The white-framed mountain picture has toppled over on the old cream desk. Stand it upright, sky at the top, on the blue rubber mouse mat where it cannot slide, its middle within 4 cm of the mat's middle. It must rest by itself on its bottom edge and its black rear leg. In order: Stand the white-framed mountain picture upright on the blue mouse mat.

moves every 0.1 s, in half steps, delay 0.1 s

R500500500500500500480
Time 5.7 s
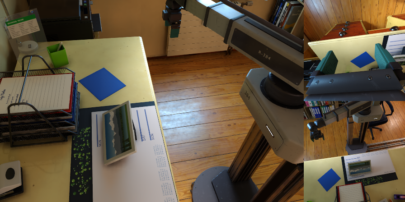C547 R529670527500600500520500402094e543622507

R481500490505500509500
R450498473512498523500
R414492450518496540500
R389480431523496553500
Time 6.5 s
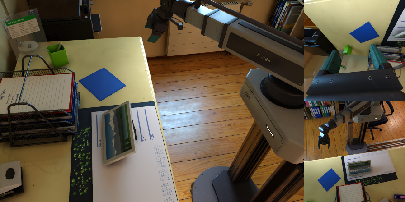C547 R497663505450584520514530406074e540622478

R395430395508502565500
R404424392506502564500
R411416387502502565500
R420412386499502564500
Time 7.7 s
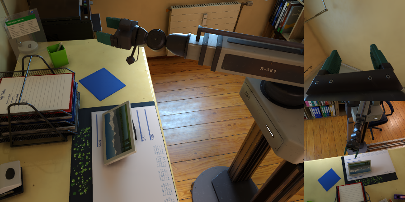C547 R460618442404492528471503404074e531622423

R488438394467512550500
R494442392459516553500
R501452396457518551500
R506468402453522548500
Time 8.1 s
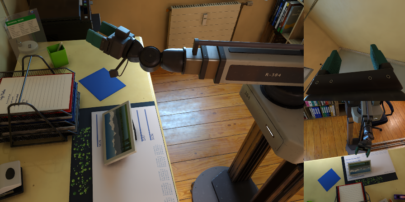C547 R459608422414471543466469411074e526622402

R509484406451526543500
R512502409450532539500
R514516408450536532500
R519532404450540526500
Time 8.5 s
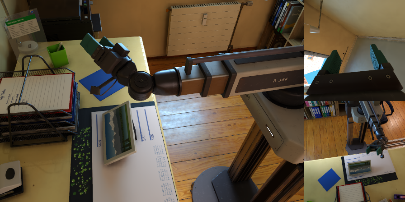C547 R462607404434470568463434435074e518622378

R526544400450544522500
R536554392453548517500
R541562382455554510500
R542558385462550505500
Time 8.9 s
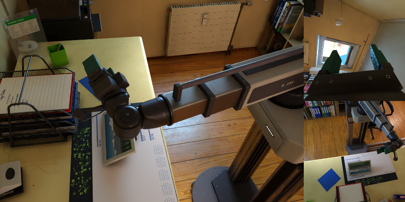C547 R468616384461489591458414472074e510622351

R539548399470544500500
R529532431480532498500
R513516466
hold
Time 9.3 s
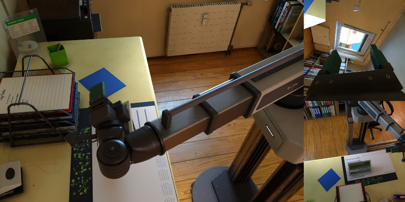C547 R474623369482503598454411494074e504622335

hold
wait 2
R500504500
R500510500e500510500
R500518500e500518500
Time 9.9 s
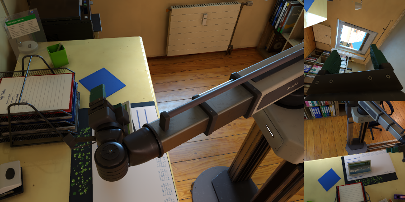C547 R474624369482503598454411495074e504622335

R500526500e500526500
R500534500e500534500
R500540500e500540500
R500546500e500544500
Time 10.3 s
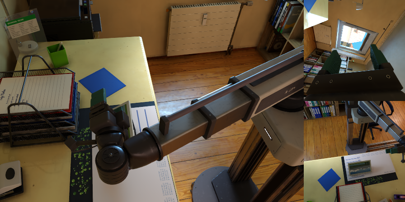C547 R474629369482503598454411495074e504628335

R500554500e500548500
R500560500e500550500
R500562500e500550500
R500560500e500550500
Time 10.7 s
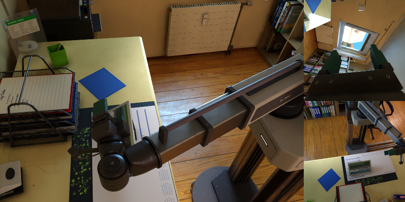C547 R474639369482505598454411496074e504638335

R500558500e500550500
R500556500e500550500
R500556500e500548500
R500556500e500550500
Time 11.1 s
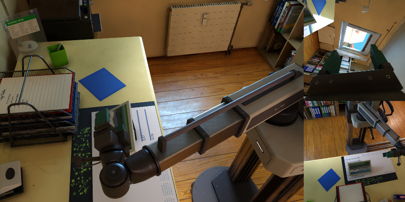C547 R474650369482505598454411496074e504648335

R500556500e500550500
R500556500e500550500
R500554500e500550500
R500556500e500550500
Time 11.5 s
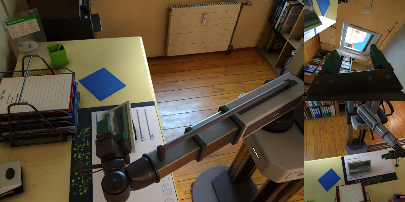C547 R474659369482505598454411496074e504658335

R500556500e500550500
R500558500e500550500
R500558500e500550500
R500554500e500550500
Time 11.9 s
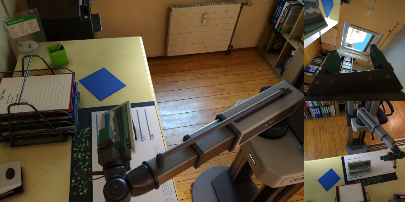C547 R474670369482505598454411496074e504668335

R500554500e500550500
R500556500e500550500
R500556500e500550500
R500556500e500550500
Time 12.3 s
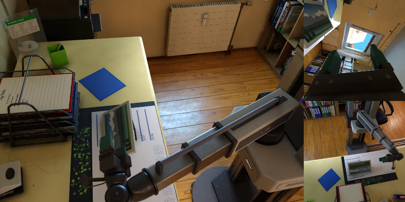C547 R474679369482505598454411496074e504678335

R500556500e500550500
R500556500e500550500
R500556500e500550500
R500556500e500550500
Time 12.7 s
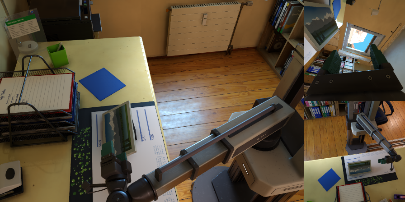C547 R474689369482505598454411496074e504688335

R500558500e500550500
R500556500e500550500
R500556500e500550500
R500554500e500550500
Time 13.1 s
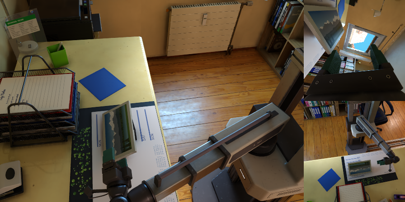C547 R474700369482505598454411496074e504698335

R500556500e500550500
R500556500e500550500
R500556500e500550500
R500554500e500548500
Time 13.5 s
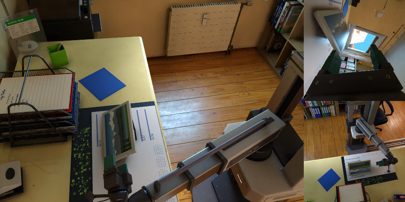C547 R474710369482505598454411496074e504708335

R500550500e500550500
R500544500e500550500
R500536500e500540500
R500526500e500528500
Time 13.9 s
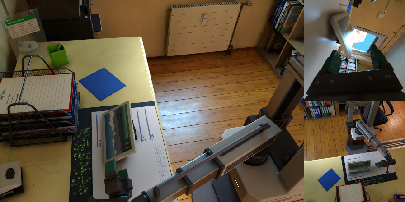C547 R474719369482504598454411495074e504718335

R500516500e500516500
R500510500
hold
R500500500
